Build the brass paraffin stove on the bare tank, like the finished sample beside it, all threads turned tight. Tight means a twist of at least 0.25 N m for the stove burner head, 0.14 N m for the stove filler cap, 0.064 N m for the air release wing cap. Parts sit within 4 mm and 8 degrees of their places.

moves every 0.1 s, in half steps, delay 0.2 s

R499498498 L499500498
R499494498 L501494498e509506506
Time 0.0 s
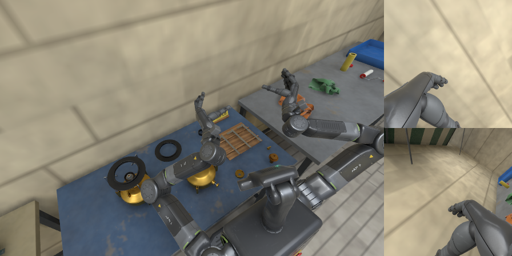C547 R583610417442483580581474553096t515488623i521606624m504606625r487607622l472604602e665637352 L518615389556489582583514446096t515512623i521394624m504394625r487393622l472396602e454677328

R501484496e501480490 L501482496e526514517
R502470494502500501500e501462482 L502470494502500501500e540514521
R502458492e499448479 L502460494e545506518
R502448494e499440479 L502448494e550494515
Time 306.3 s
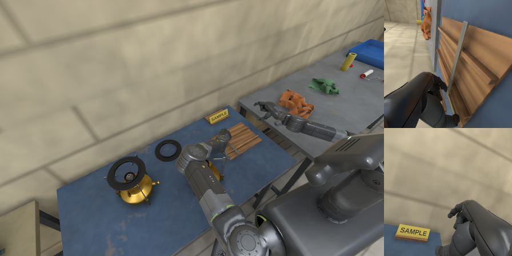C547 R585681443445569547485437576046t515505624i515588626m506544574r490541566l478539559e686670367 L534729435464571561415501448034t515488624i515420625m506457573r490460565l479461558e492649343

Lm500500497r500500497
Lt500493499m500500497r500500497l500500498
Lm500500497r500500497l500499498
hold
L499496497i500507500m500499498r500499498
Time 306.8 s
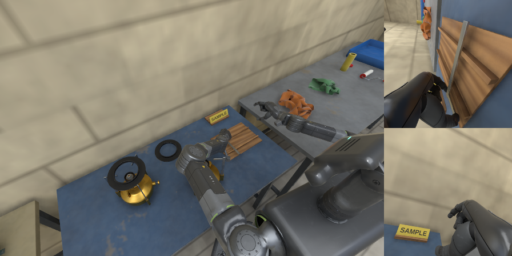C547 R585681443445569547485437576046t515505624i515588626m506544574r490541566l478539559e686670367 L534729435464571561415501448034t515487624i515420625m506456568r490460560l479461555e492649343

L499490497498500499500e493498496
L498484499e496494500
L499474497495500497500m500500499r499499499l500499499e494480499
L501460494493500496500e494462501
L506438490488500493500e496438502
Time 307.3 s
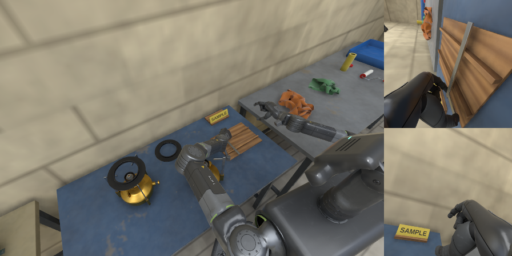C547 R585681443445569547485437576046t515505624i515588626m506544574r490541566l478539559e686670366 L534727435464571560415501448034t515487624i515420626m506455566r490459559l479460554e491648343

Re500500500 L510422483485500491500e498416499
L514410473483498490500e499406494
L520410463481498488500e497410489
L528416451481498488500e487428480
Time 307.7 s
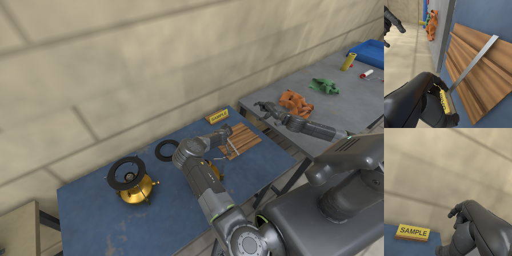C547 R585681443445569547485437576046t515505624i515588626m506544574r490541566l478539559e686670366 L536716433467577555415501448034t515487624i515420626m506456565r490458558l478459553e490636343

L532420444481500488500e477452476
L535428439482500491500e474470477
L535434439485500493500e484466481
L536440442490500494500e491458480
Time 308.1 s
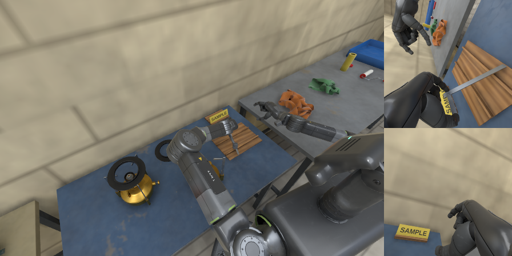C547 R585682443445569547485437576046t515505624i515588626m506544574r490541566l478539559e686670367 L541699424473586544415501447034t515487624i515420626m506456565r490458558l478459553e487622339

L531446449493500496500
L523450458493500496500
L516454470493498496500
L510458480490498494500
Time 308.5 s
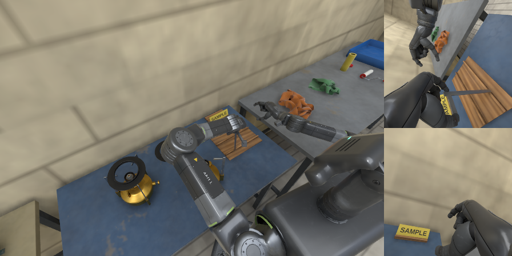C547 R585682443445569547485437576046t515505624i515588626m506544574r490541566l478539559e686670367 L549685411477590537415500447034t515487624i515420626m506456565r490458558l478459553e484612334

L505466489483496490500
L499472497474496482500
L497480501467494477500
L495486504467494477500
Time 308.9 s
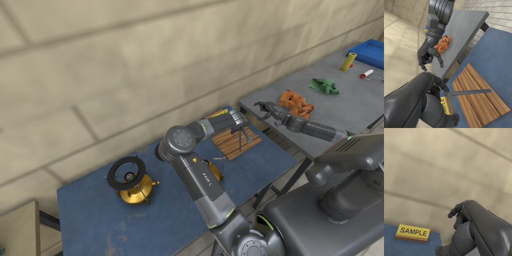C547 R585681443445569547485437576046t515505624i515588626m506544574r490541566l478539559e686670367 L552677407482594528416500446034t515487624i515420626m506456565r490458558l478459553e482611333

L498490503470496479500
L499494502479498485500e503524511
L498496499487498490500
L498496499493498496500
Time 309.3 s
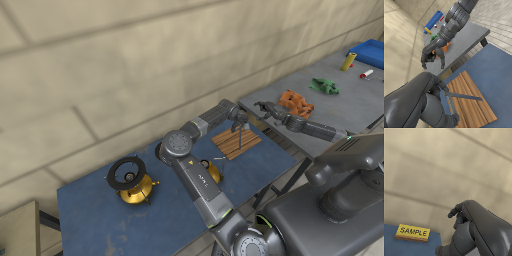C547 R585681443445569547485437576046t515505624i515588626m506544574r490541566l478539559e686670366 L552675407496600505418500443034t515487624i515420626m506456565r490458558l478459553e482618335

L498498499495498497500
hold
hold
hold
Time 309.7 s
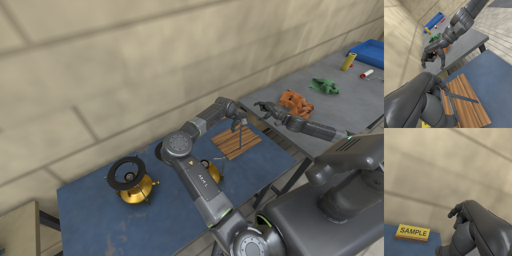C547 R585681443445569547485437576046t515505624i515588626m506544574r490541566l478539559e686670366 L552675407500600500419500442034t515487624i515420626m506456565r490458558l478459553e482619335

hold
hold
hold
hold
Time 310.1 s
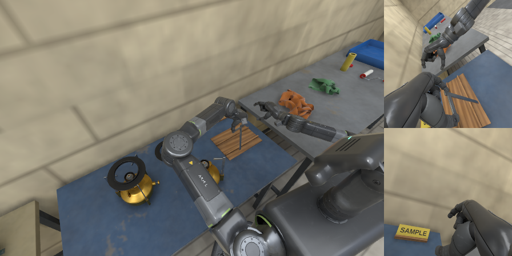C547 R585681443445569547485437576046t515505624i515588626m506544574r490541566l478539559e686670366 L552675407500600500419500442034t515487624i515420626m506456565r490458558l478459553e482619335

L495498497t501487499i501513498
L493496496t501478497i502522496
L486494496499500502500t502473495i503526494m500500499r500499499
L480492495498500503500t502472494i503527494m500500498l500500499
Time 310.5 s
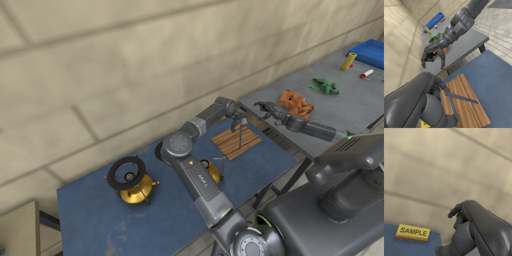C547 R585681443445569547485437576046t515505624i515588626m506544574r490541566l478539559e686670366 L551675407500600500419500442033t515487624i515421625m506456565r490458558l478459553e481619335

L460488492497498505500r500499498
L439484488493496507500l500499498
L413480484492494509500m500499499e471482471
L397482481490492513500e469480467
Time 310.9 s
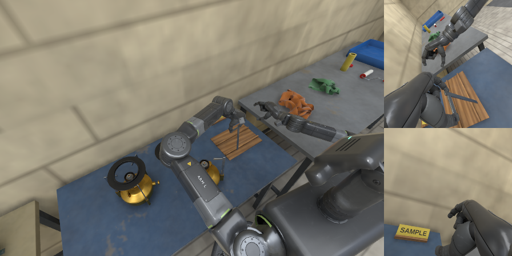C547 R585681443445569547485437576046t515505624i515588626m506544574r490541566l478539559e686670366 L547674406497600498419497442032t515486624i515421625m506456564r490458557l478459552e480619334

L386488479489492514500e467486466
L383494480487492513500e469492467
L383504480487494513500
L389510481489494514500
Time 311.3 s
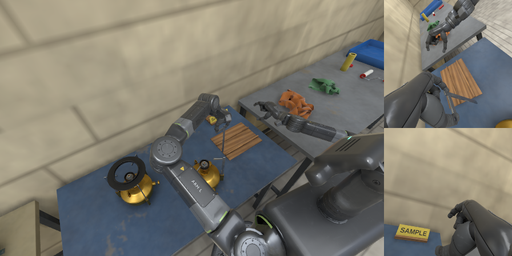C547 R585681443445569547485437576046t515505624i515588626m506544574r490541566l478539559e686670366 L523670402488599490423485438033t515486624i515421625m506455563r490457556l478458551e471615325

L406514482490494513500
L427512485491494511500
L450510490
L471506494497498505500e498496496
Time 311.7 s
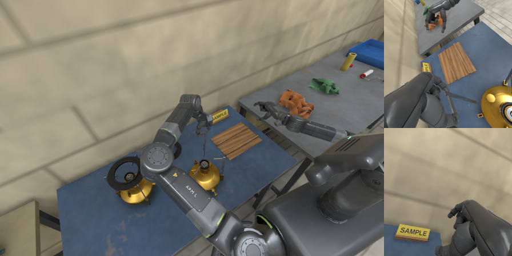C547 R585681443445569547485437576046t515505624i515588626m506544574r490541566l478539559e686670366 L504672399481597483427475436033t515486624i515421625m506455563r490457556l478458551e467617321

L484504495
L492500498
hold
hold
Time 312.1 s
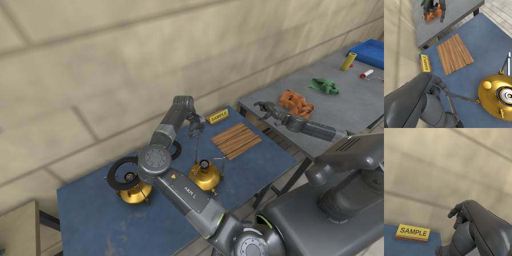C547 R585681443445569547485437576046t515505624i515588626m506544574r490541566l478539559e686669366 L496674397478595479430470436033t515486624i515421625m506455563r490457556l478458551e466617320

hold
hold
hold
hold
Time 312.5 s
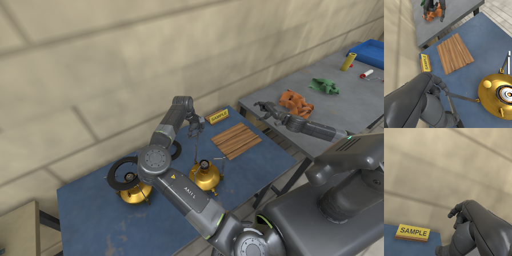C547 R585681443445569547485437576046t515505624i515588626m506544574r490541566l478539559e686669366 L495674397478595479430470436033t515486624i515421625m506455563r490457556l478458551e466617320

hold
L501500498
L501502498499500502500
L501504498
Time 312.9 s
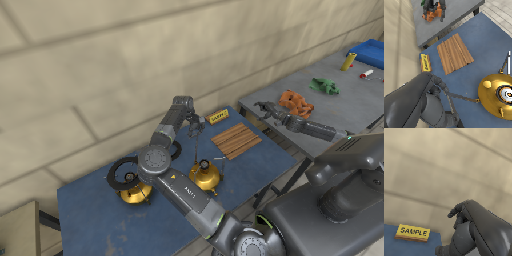C547 R585681443445569547485437576046t515505624i515588626m506544574r490541566l478539559e686669366 L495674397478595480430470436033t515486624i515421625m506455563r490457556l478458551e466617320

L501506498499500502500
L501506498
L501506498
L499506497
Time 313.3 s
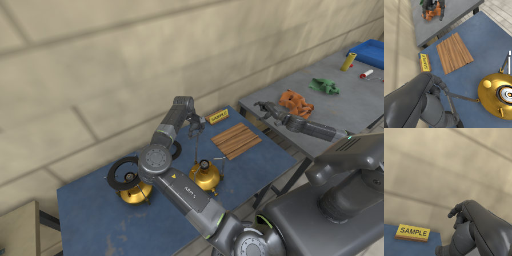C547 R585681443445569547485437576046t515505624i515588626m506544574r490541566l478539559e686669366 L496675397477595479430469436033t515486624i515421625m506455563r490457556l478458551e466617320

L499506497499498502500
L496504500499490502500
L491502499500478500500
L480502497500458500500
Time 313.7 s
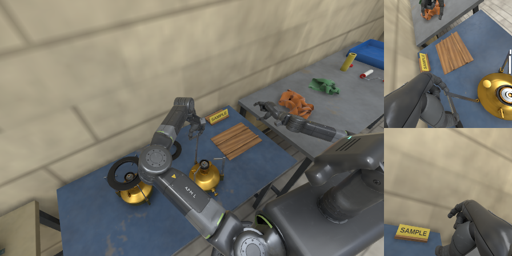C547 R585681443445569547485437576046t515505624i515588626m506544574r490541566l478539559e686669366 L496677397477595478431468435033t515486624i515421625m506455563r490457556l478458551e466618320

L474500496500442500500e493480481
L471500494500434500500e493474477
L472500492500432500500e495474478
L474500489500432500500e495476478
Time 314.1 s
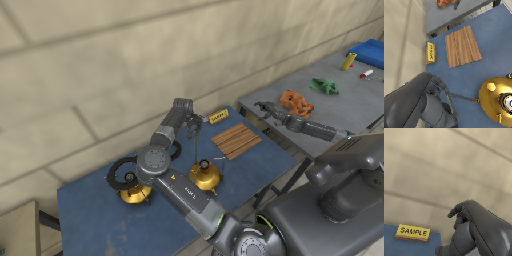C547 R585681443445569547485437576046t515505624i515588626m506544574r490541566l478539559e686670366 L493677397483595473450468419033t515486624i515421625m506455563r490457556l478458551e465616318

L476500485500432500500e496474479
L477500484500432500500e498474480
L478500482500432500500e500474481
L482500480500434500500e496486483
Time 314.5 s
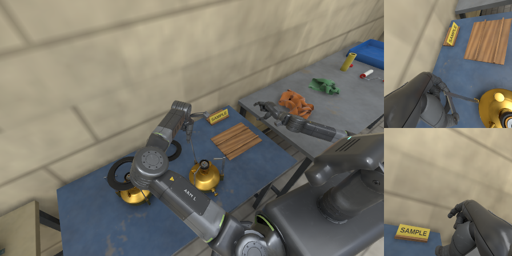C547 R585681443445569547485437576046t515505624i515588626m506544574r490541566l478539559e686670366 L488677395498595468494468406033t515486624i515421625m506455563r490457556l478458551e464610314

L485498482502442501500e492496486
L490498489502460501500
L498498496503480502500
L512496491506496509500
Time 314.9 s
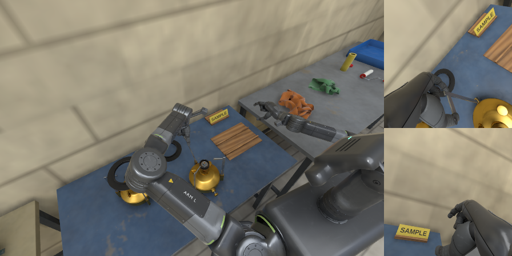C547 R585681443445569547485437576046t515505624i515588626m506544574r490541566l478539559e686669366 L484677391513595471540468414033t515486624i515421625m506455563r490457556l478458551e463607310

L527494483511504516500
L531494479513506520500e501484487
L529496480513504517500e496498491
L516498489
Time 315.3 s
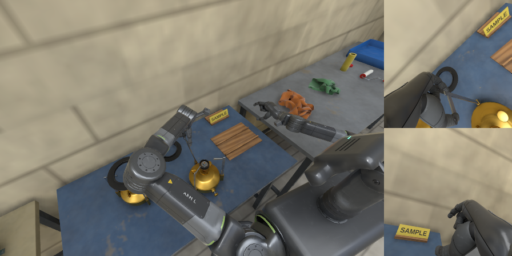C547 R585681443445569547485437576046t515505624i515588626m506544574r490541566l478539559e686670366 L487677389507597477545476414033t515486624i515421625m506455563r490457556l478458551e464604308

L505498496502500504500
hold
hold
hold
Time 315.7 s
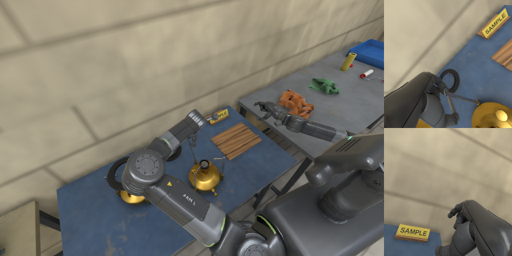C547 R585681443445569547485437576046t515505624i515588626m506544574r490541566l478539559e686670366 L490676388500598481545483412033t515486624i515421625m506455563r490457556l478458551e463604307

hold
hold
L508500491504500505500t501477496i503524496
L518502483509500512500t500479496i502521496
L528504477513502517500t501481497i502519497
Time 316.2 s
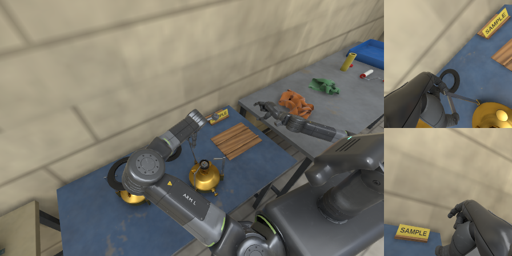C547 R585681443445569547485437576046t515505624i515588626m506544574r490541566l478539559e686670366 L490676388500598481545483412033t515486624i515421625m506455563r490457556l478458551e463604307

L535508474515502521500t501483498i501518497
L532514478512500519500i501517497
L524516484508500514500t502484498
L513518490505500508500t502484498i501515498
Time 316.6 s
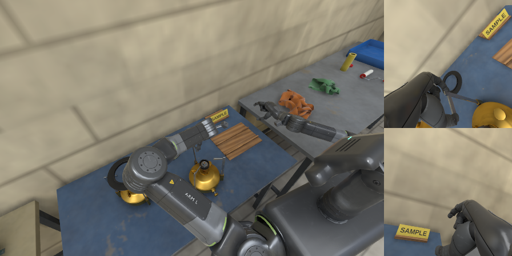C547 R585681443445569547485437576046t515505624i515588626m506544574r490541566l478539559e686670366 L496678383486599491546499411034t514486624i515421625m506455563r490457556l478458551e466601308

L507518493504500505500
L501516494t501484498
L500510496t501485498
Le494508499
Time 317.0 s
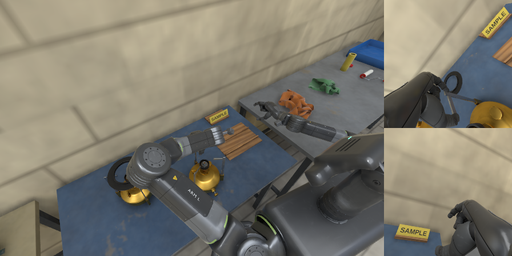C547 R585681443445569547485437576046t515505624i515588626m506544574r490541566l478539559e686670366 L498682382481598494546503411034t515487624i515421625m506455563r490457556l478458551e467602311

hold
hold
hold
Lt501493499i501507499
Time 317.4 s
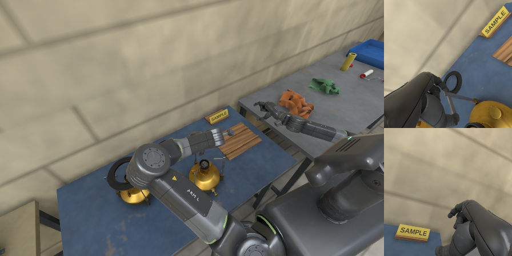C547 R585681443445569547485437576046t515505624i515588626m506544574r490541566l478539559e686670367 L498682381481598494546503411034t515487624i515421625m506455563r490457556l478458551e466603311

Lt499500500i500501500
Lt500501500i500499500
Lt500501500i500498500
Lt500502500i500498500
Lt500502500i500497500
Lt500506500i500494500m500501504r500500503l501502502
Lm500502507r500501504l500501502
Lm500502507r500502507l500501504
Lt500501500m500500506l500501503
